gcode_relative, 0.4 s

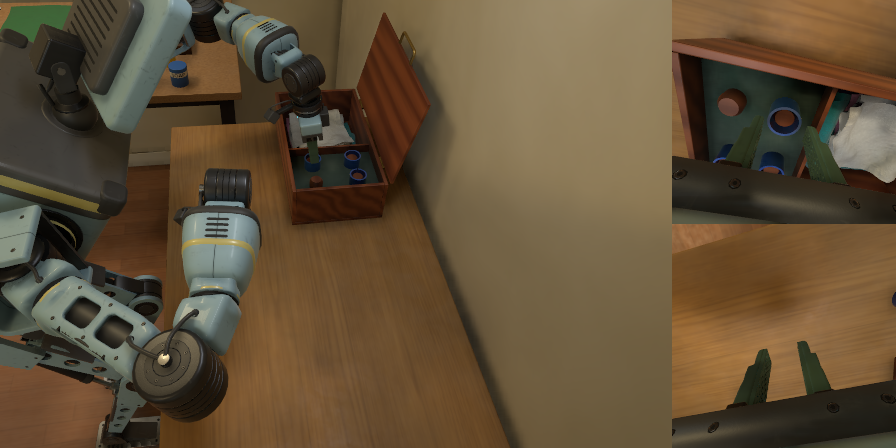R 391 -187 140, 0 0 -100, 1 100 0, 32. L 591 145 132, 13 0 -99, 2 100 0, 46. Base. Camera 407 -810 959, 18 64 -74, 98 -19 7

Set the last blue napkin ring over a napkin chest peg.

T2 G91 G1 X-1.1 Y-0.9 Z13.4
